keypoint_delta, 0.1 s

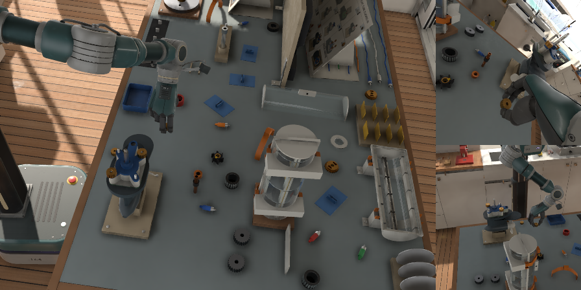R -58 1046 900, 1 100 -2, -15 -1 -99, 17, tips 14 31 125, 24 63 126, 6 63 125, -10 43 56, -22 42 51. Camera 1163, 7 78 62, 100 -9 0

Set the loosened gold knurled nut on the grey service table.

R500552500498501484505501513t502518495i498490497m500492497r500500500l501499500
